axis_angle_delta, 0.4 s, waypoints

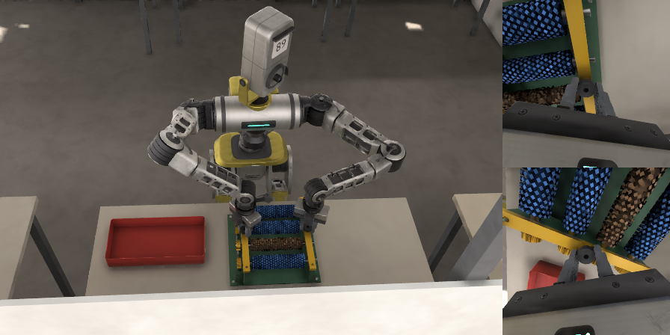R 365 -66 919, 0 0 -100, 83 56 0, 29. L 372 155 919, 0 -1 -100, 40 92 -1, 29. Base. Camera 1327 -186 2346, -65 9 -75, 10 99 3

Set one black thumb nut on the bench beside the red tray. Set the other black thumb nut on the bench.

right position: -0.2 0.0 0.0; rotation: 0.00 0.00 1.00 17.5; gripper: 0.0
left position: 0.1 0.1 0.0; rotation: 0.02 0.01 1.00 17.5; gripper: 0.0
base: 0.0 0.0 0.0
